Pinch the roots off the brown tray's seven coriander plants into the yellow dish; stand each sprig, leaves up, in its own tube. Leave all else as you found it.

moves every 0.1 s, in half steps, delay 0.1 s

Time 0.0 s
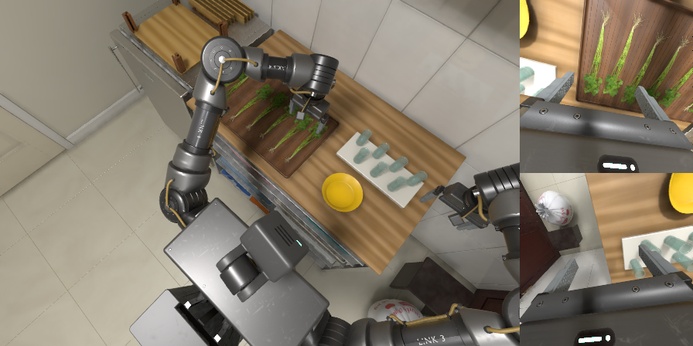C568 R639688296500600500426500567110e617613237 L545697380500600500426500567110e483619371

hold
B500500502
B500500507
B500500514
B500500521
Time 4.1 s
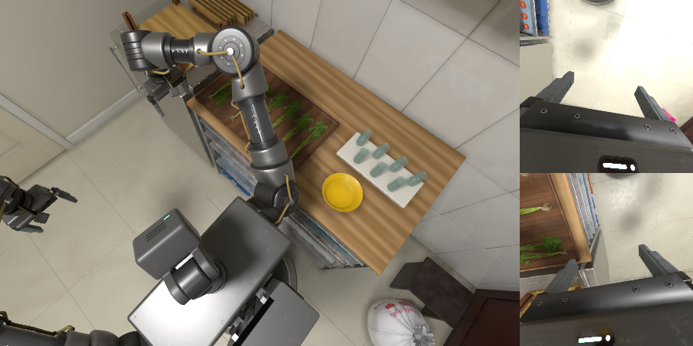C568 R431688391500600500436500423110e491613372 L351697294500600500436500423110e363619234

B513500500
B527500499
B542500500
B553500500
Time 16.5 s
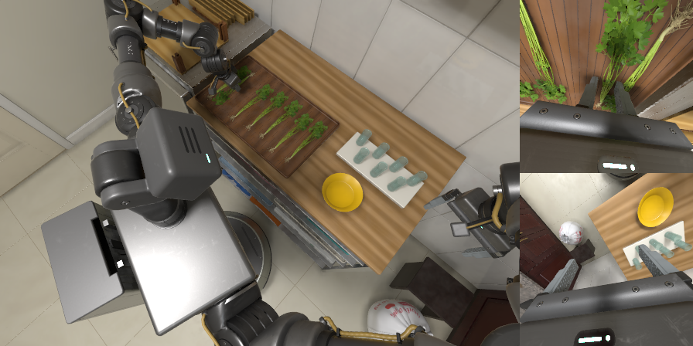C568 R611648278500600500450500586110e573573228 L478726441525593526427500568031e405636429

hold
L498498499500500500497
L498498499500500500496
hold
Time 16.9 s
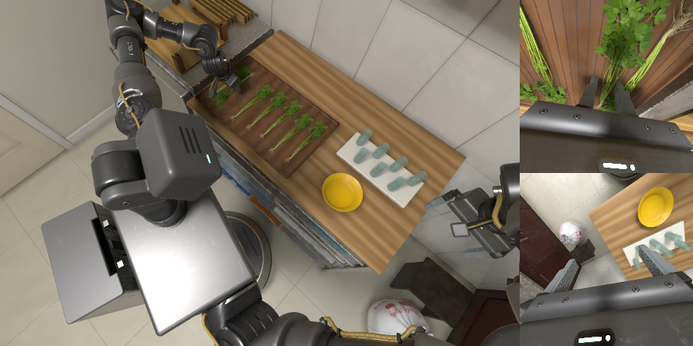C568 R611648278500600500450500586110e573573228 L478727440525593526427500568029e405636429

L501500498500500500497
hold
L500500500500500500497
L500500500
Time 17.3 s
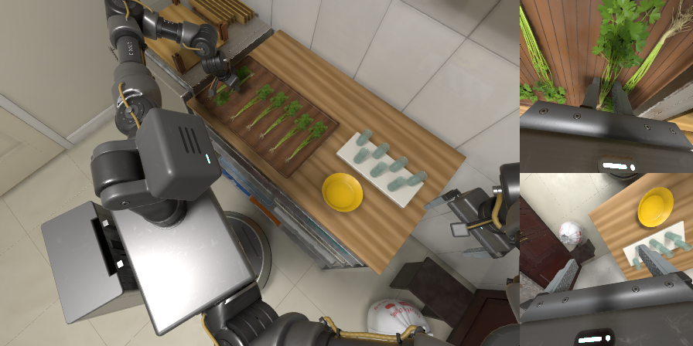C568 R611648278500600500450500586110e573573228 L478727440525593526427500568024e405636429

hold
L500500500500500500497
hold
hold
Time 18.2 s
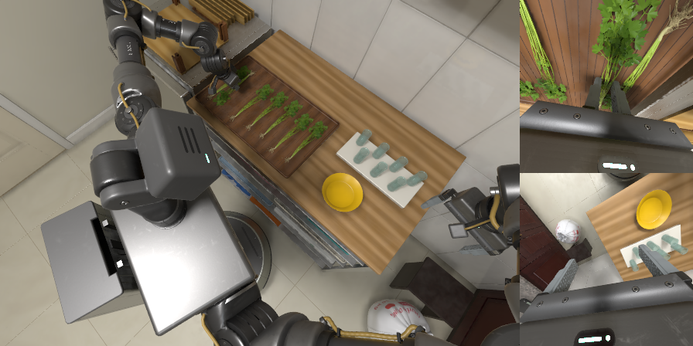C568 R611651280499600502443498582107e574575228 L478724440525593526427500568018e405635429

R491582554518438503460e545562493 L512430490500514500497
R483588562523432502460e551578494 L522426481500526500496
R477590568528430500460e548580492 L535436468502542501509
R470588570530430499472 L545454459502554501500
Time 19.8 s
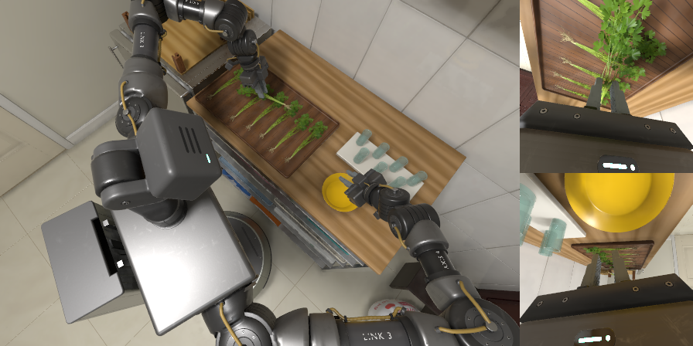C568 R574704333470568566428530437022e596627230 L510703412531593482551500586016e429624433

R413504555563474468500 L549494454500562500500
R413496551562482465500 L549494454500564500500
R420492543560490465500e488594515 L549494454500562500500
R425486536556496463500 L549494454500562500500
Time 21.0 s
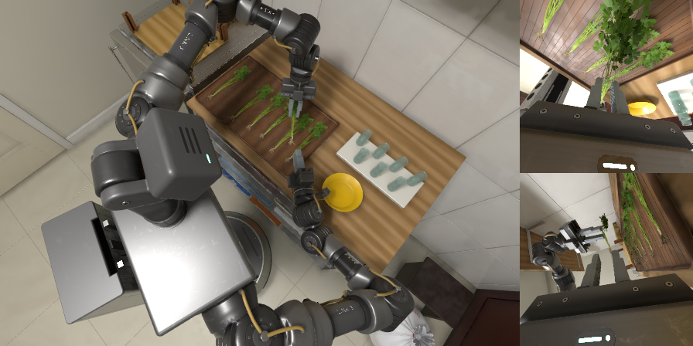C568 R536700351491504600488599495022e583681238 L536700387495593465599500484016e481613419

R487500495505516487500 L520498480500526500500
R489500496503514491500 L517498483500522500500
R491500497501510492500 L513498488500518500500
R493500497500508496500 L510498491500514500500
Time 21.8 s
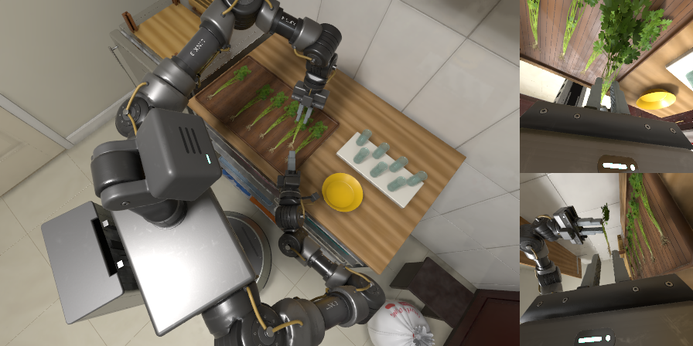C568 R532700350507500600500600500022e574695239 L542699382486593467592500460016e493611411

hold
R502500518501500498497e503492520
R505500538
R504500553
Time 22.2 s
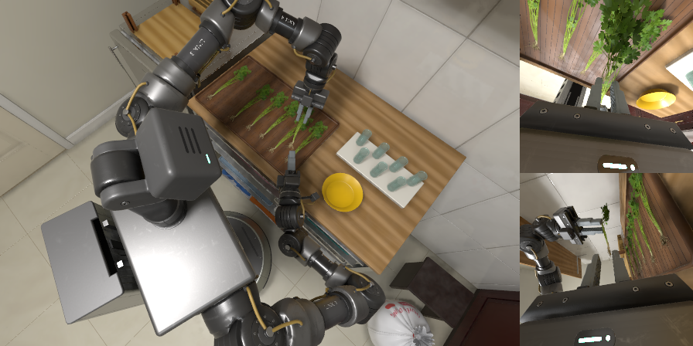C568 R532700351507500600500600500022e574694240 L542699382486593467592500460016e492611411

R503502548500500500497
R502502539
R502500529
R503500516
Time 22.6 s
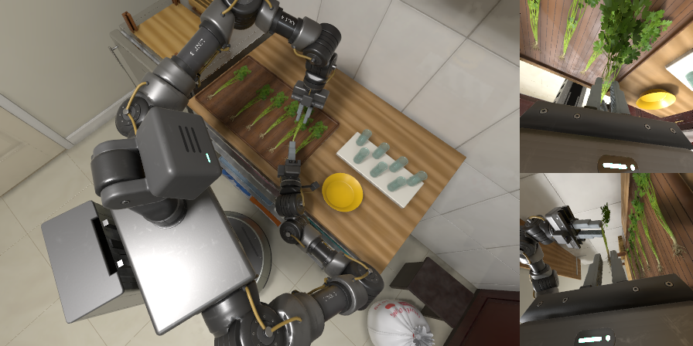C568 R533700360507499600500600500016e574693248 L542699382486593467592500460016e492611411

hold
hold
R498500499499500502497
hold
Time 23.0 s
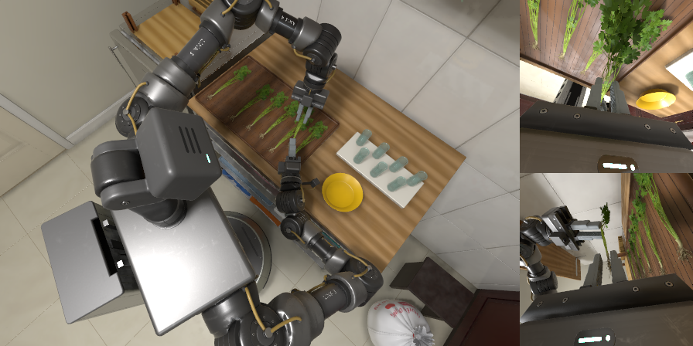C568 R533700363507500600500600500016e573692250 L542699382486593467592500460016e492611411

R500500500500500500500
R500500500500500500497
hold
R501498498500500500497
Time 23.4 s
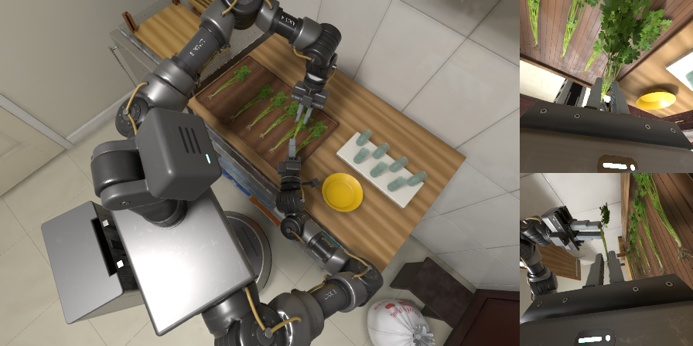C568 R533700363507500600500600500011e573692250 L542699382486593467592500460016e492611411

hold
R500500500500500500497
hold
hold
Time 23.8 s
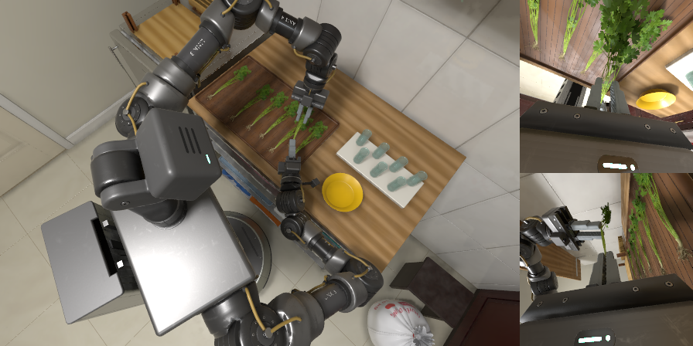C568 R533700362506500600500600500003e574692249 L542699382486593467592500460016e492611411

R500500500
hold
R500498500500500500507
hold
hold
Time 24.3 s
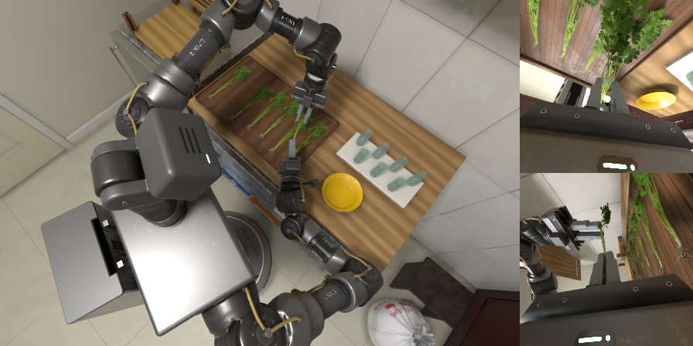C568 R533700362507500600500600500003e574692250 L542699382486593467592500460016e492611411

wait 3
R496500492 L501500503
R496502483499500497500 L506500507500502500500
R497504469496502492500e504500482 L521498508505506498500
R501504458492502486500 L537492505511512493500
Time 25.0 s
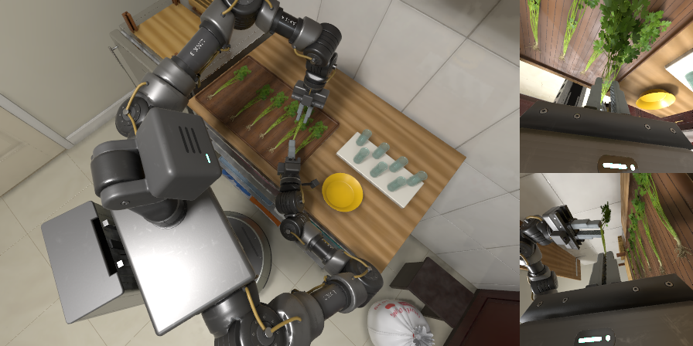C568 R533700361507500600500600500003e573693249 L542699383486593467592500460016e493611411

R518506458484504475500 L561482486521522489500
R537510463477506464500 L579474465530530483500
R553512466470506455500 L593470449534538478500
R557514466466506453500 L597470444535540475500
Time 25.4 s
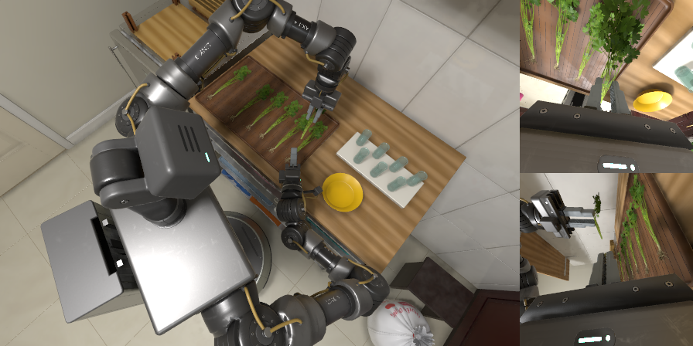C568 R536702354510509599516598490003e577690243 L553696381488597481585500448016e502606401

R559514467464504453500e544434484 L601468446532542471500
R559516467462500452500 L601468448531542469500
R559514467462498454500 L601468448528540466500e529472421
R557514466460496458500 L601470446527542463500
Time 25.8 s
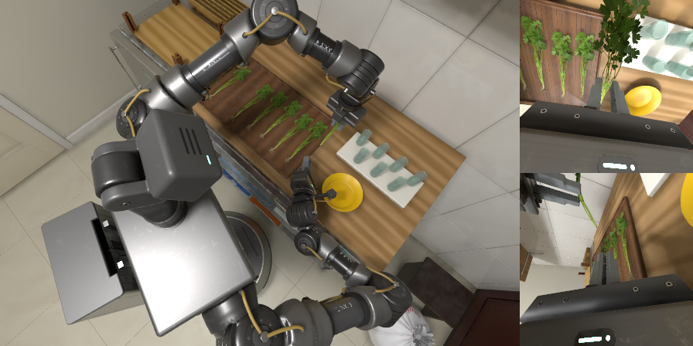C568 R548704347518527595546583468004e585678239 L573690370504600504567500426016e512600382

R557514466460492459500 L603474447523542462500
R560514465458490459500e537358509 L602478448521542461500
R563516464455488460500e527346525 L604484449517542459500
R560516465456486464500e515366523 L604490451513542458500
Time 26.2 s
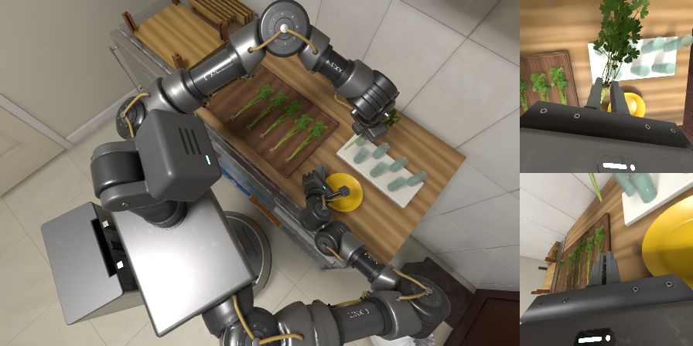C568 R560707340525544586569554452004e593656238 L593685359531594516543501410016e517597369

R557516466459486468500e505398515 L604496449510542455500e516542504
R552514468461484473500e499418515 L604498451508542456500e517564523
R547514472466484477500 L603502453504542455500
R541512477468486482500e497454509 L600504456502540456500
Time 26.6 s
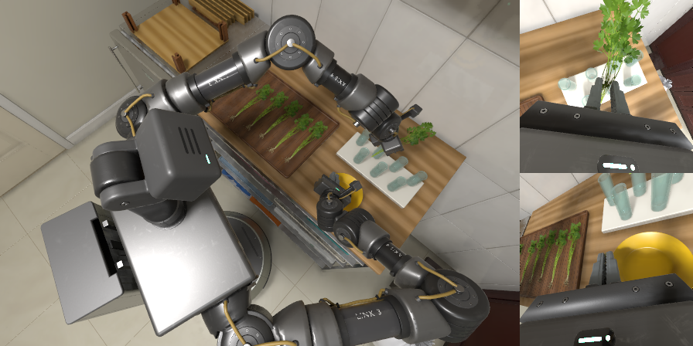C568 R571710334529560575583523450003e595635241 L614684349560579510516501401016e521604367

R533510480473488486500e499476502 L593502458498538459500e513574516
R525506484480490490500 L584500459496534464500e515582510
R518504485486492493500 L572500467495530468500e513578505
R514504490489494494500 L562502472493526472500
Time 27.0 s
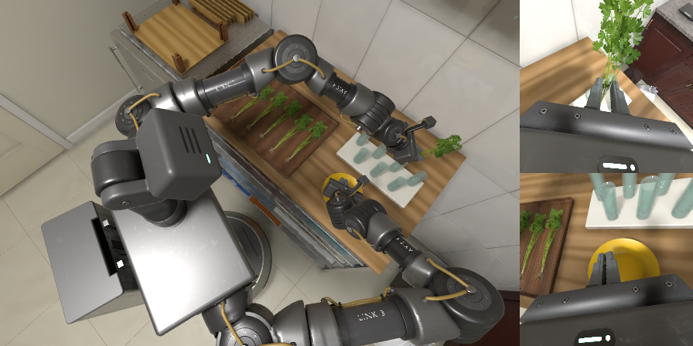C568 R578712330530569566589505455003e595628242 L633684341579561492490500401016e524619369

L549502478494522476500
L540502483494518481500e509564488
L530502488497512486500e507552488
L522502493497508490500
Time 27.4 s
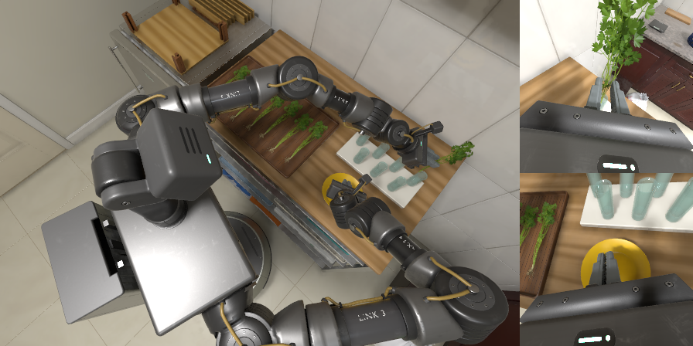C568 R580712328530572563590500457003e594626242 L644684335585547477474500403016e526631367

L512500496
L503500499499502497500
L498500499
hold
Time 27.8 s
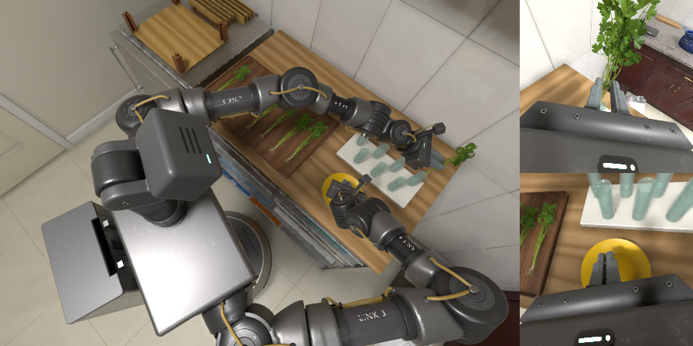C568 R580712328530572563590500457003e594626242 L647684334586543473471500404016e527636365

hold
hold
R500514500 L500518500
R498526499498498499500 L498538499
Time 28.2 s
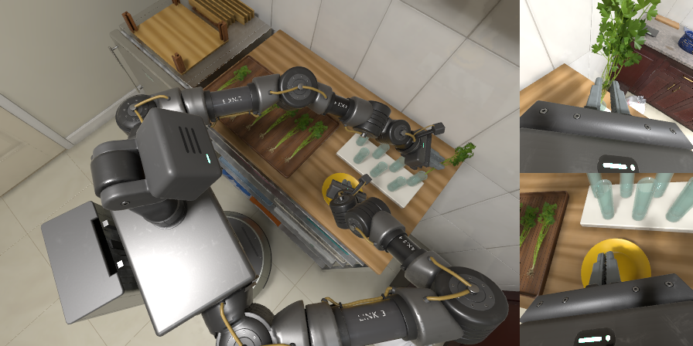C568 R580712328530572563590500457003e594626242 L647684334587542473471500404016e527636365

R498538499 L498558499
R499540502 L498562499
R497540501 L496560499
R498534499 L496552499
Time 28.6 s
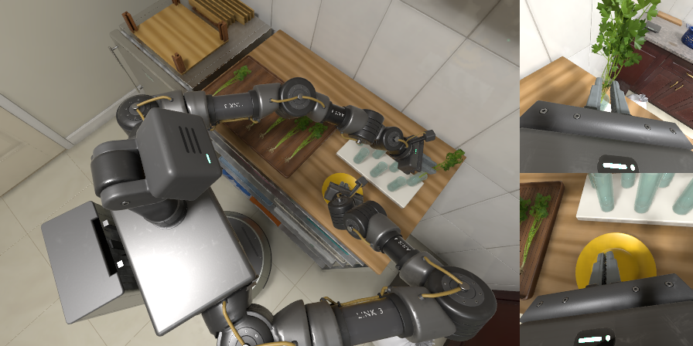C568 R580720329529572563591500458003e595632242 L646695334586543473470500404016e527644363

R498526499 L497540501
R498518499500500500518 L498530499500500500522
R498510499 L498514499
L498506499
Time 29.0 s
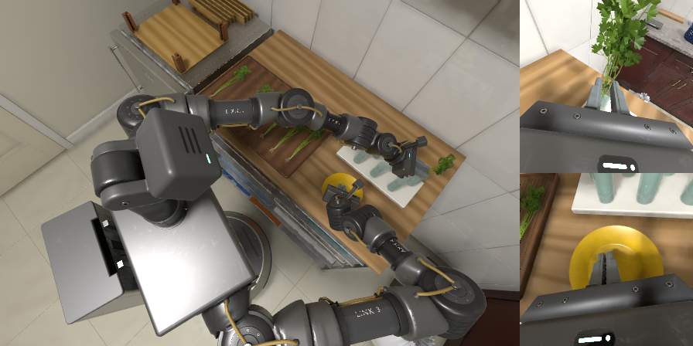C568 R580725328529572563591500458009e595638242 L646703334587542473470500404016e527651361

hold
hold
R500500500 L500500500
hold
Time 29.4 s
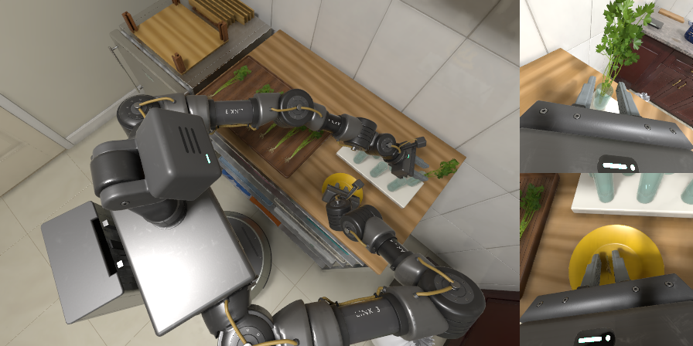C568 R580725328529572563591500458021e595638242 L646703334587542473471500404038e527651360

hold
hold
hold
R495484492 L481492506e493488542
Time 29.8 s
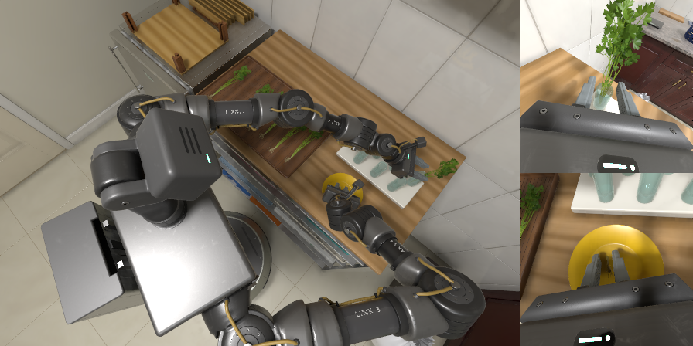C568 R580725328529572563591500458021e595638242 L646703334587542473471500404038e527651360

R489468479502500501500 L461484513e484468577
R482448468 L436472523500500500500
R473438462504502501500e504448478 L417470527500498504500
R461424466512508507500e500446477 L401472536504488517500
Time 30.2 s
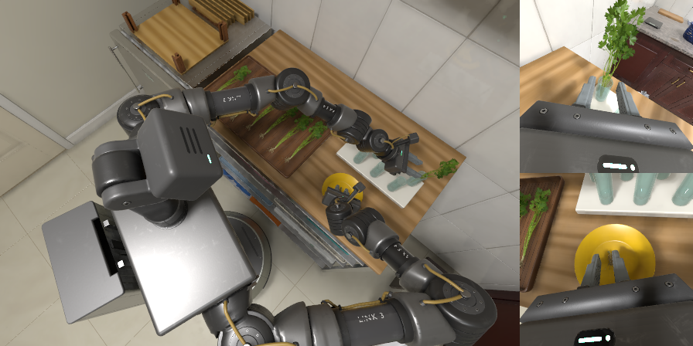C568 R578718324529572563591500458021e595634239 L637700337587543474471500404038e524646372

R448426479523514513500 L393480541506478530500
R444448502533518521500 L397490543509472540500
R445472527539520527500 L406498542508468548500
R449488539541520532500 L413504544505464551500e498428489
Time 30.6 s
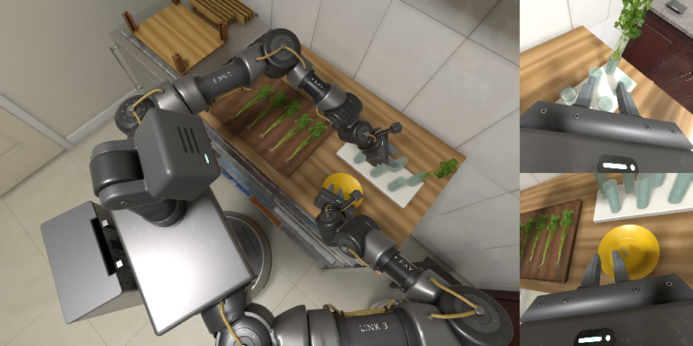C568 R567705321529563572585518451021e596629234 L616697345579560488486500401038e517630388

R450492543543518533500 L416506543502462552500e505438476
R450492541542516535500e461700439 L413510544500462551500e505452476
R453492540544514538500e441698452 L409514543498462552500
R454490543543512539500 L409520545493460553500
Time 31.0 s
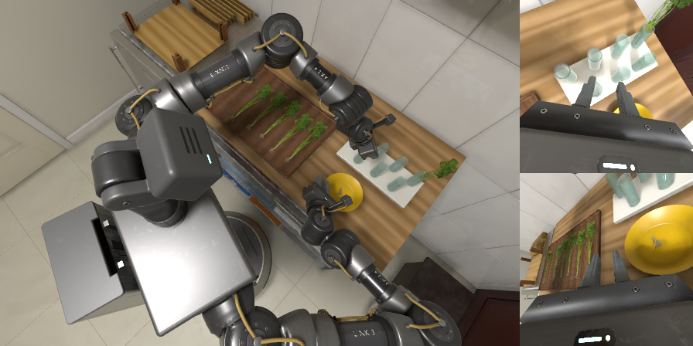C568 R557704329525548584571550450021e593659225 L600698353555583505510500401038e516618386

R457494542541510539500 L409526545489460552500
R456492543540508541500 L409530543486462550500
R455492541540504542500 L409532543482462549500
R453492540537502544500 L410532541479462550500e495514513
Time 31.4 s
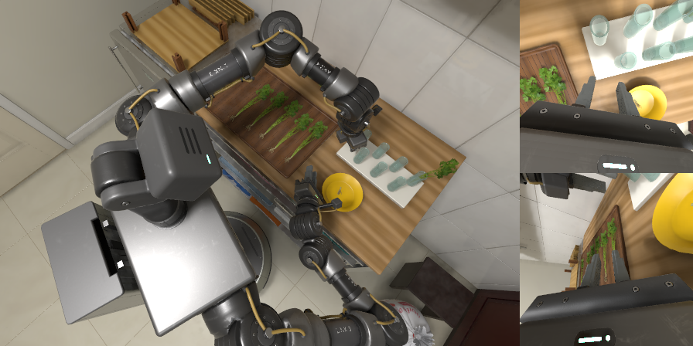C568 R548702337519531593550579464021e581686223 L582703361524597508535499406038e516616385

R454492536535500543500 L410534541478462547500e492508516
R458494533530498539500 L418532538478466543500e491510518
R464496529526496533500 L425530534478468537500e486512525
R469496527522496532500 L436528529478472530500e486516527
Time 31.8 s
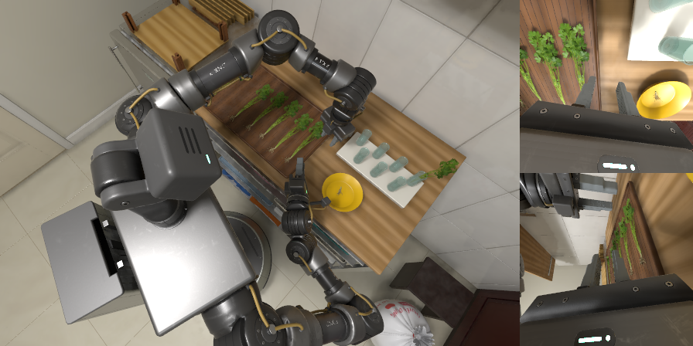C568 R539701344512514598524596484021e572698226 L565709369493600495557500418038e515619389

R473496522519496529500 L443526526480476525500
R477496517515496523500 L454520521482480521500
R482496515513496518500 L461518518485484518500
R487498512510496514500 L472512513489488513500
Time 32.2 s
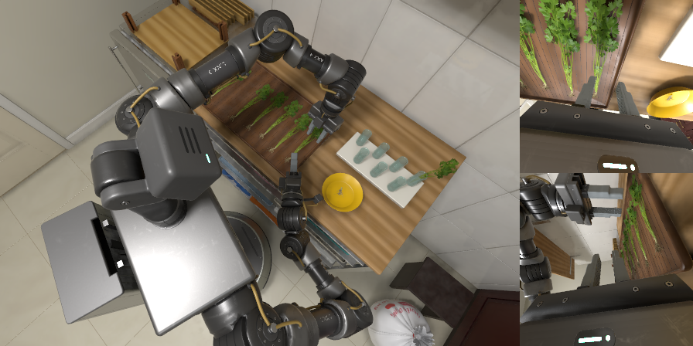C568 R534700348508503600507600496021e568703229 L555714374479596479569500428038e512623394

R491498507507498511500 L480510508493492508500
R494498504 L488504504496496505500
hold
hold
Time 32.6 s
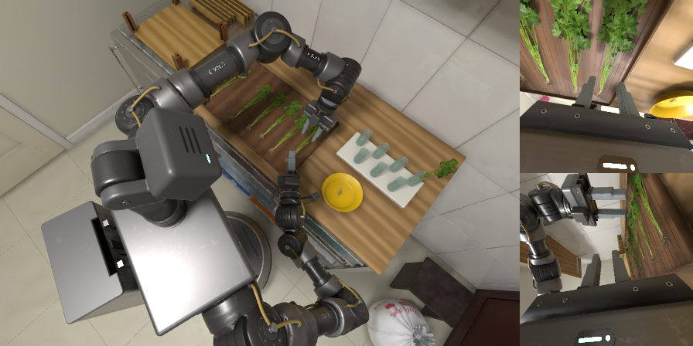C568 R532699350507500600500600500021e566705230 L551715375475593474573500432038e510626397

hold
hold
hold
L500500500
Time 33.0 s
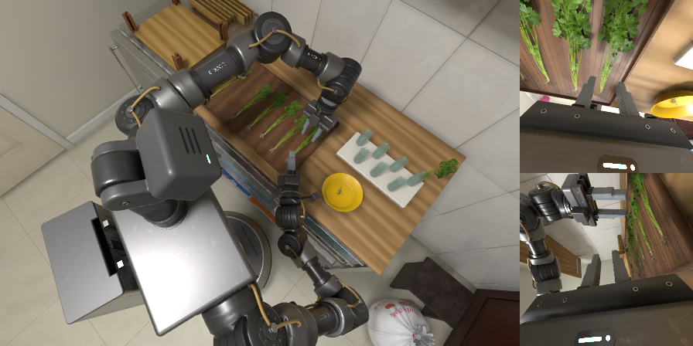C568 R532699350507500600500600500021e566705230 L551715375475593474573500432038e510626397

hold
hold
L498518499500500500497
L495536496
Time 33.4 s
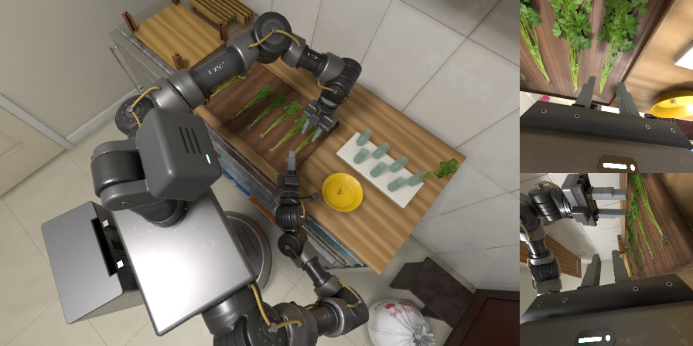C568 R532699350507500600500600500021e566705230 L551716375475593474573500432038e510626397

L494546498500500500497
L498542499
L498536499
L499526497
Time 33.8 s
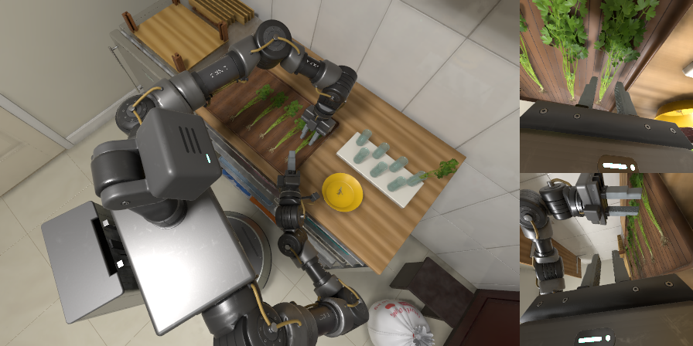C568 R532700350507500600500600500021e566705230 L550724375475593474573500432032e511631397

L500514500
hold
hold
L500500500500500500497
L500500500500500500496
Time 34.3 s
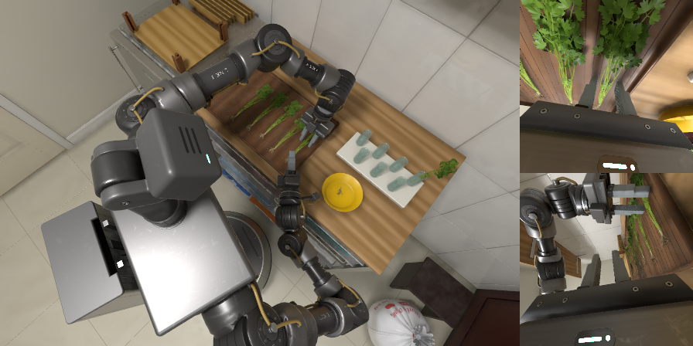C568 R532700350507500600500600500021e566705230 L550727375475593474573500432032e511633396

hold
L500500500500500500497
hold
L498498499500500500497
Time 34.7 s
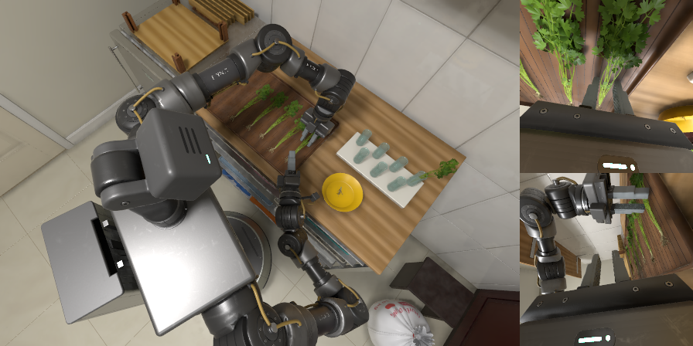C568 R532700350507500600500600500021e566705230 L550727375475593474573500432025e511634396

hold
L500498500500500500497
hold
hold
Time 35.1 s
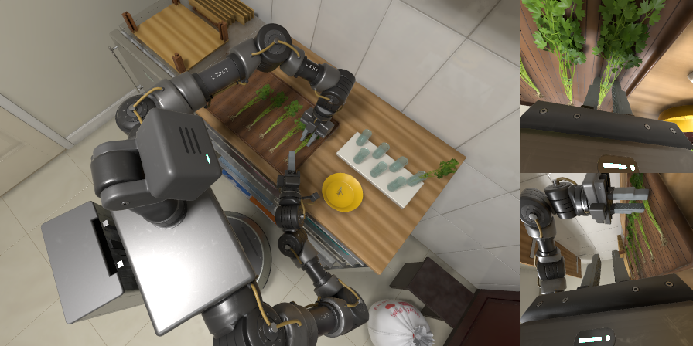C568 R532699350507500600500600500021e566705230 L550727375475593474573500432021e511633396

hold
hold
L500482500500498500497
L498462499500496500496
L497438501501494498509
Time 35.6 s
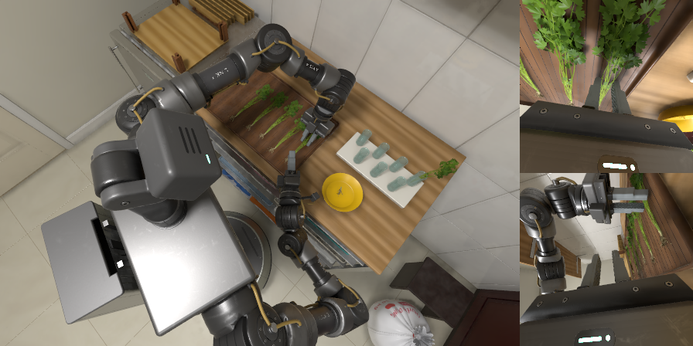C568 R532700350507500600500600500021e566705230 L550726375475593474573500432019e511633397

L494426504500490500497e476444523
Re506494502 L487420512500482500496e468436529
L481424516499478502509e459444536
L475436521497474501500e452460542
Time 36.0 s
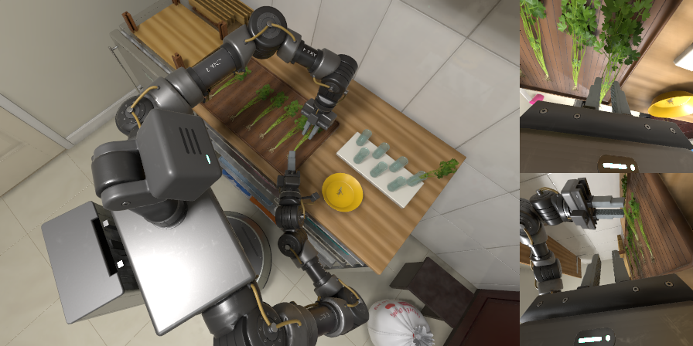C568 R532700350507500600500600500021e566705230 L549712376478593472578500437018e506623401

L475452523498474499509e450468541
L477464521500474500500e453468536
L481476516500478500500
L485484512499484502500
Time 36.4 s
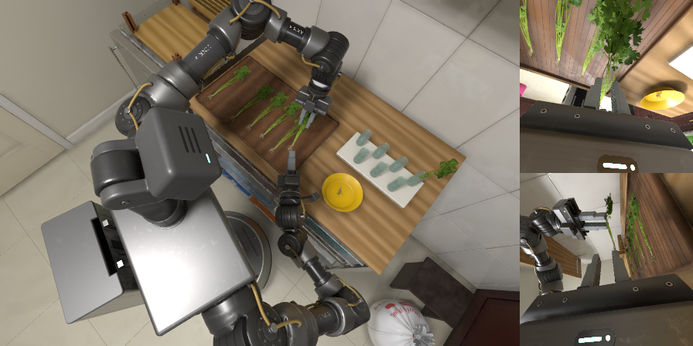C568 R532699350507500600500600500021e566704231 L545702380483593469587499450018e497615409

L490490509500490500500
hold
L497498501500498500500
hold
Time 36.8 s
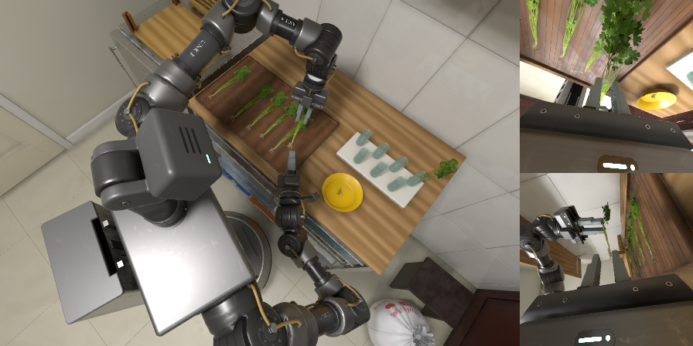C568 R532700350507500600500600500021e566704231 L542700382486593467591500460018e492614412

hold
hold
R500502517500500500497
R501502537
R503502548
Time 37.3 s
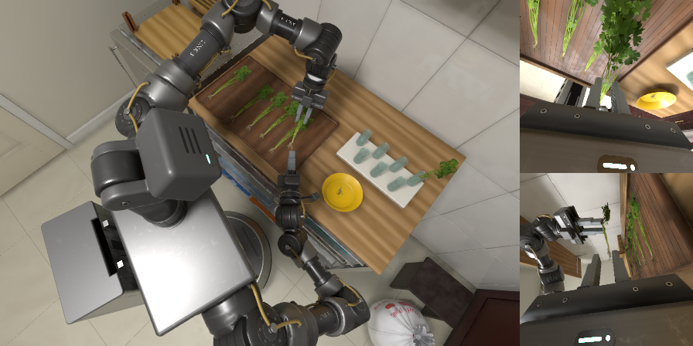C568 R532700350507500600500600500021e566704231 L542699382486593467592500460018e492614412

R503504548500500500497
R503504537500500500496
R502502529 L500500500
R501500515
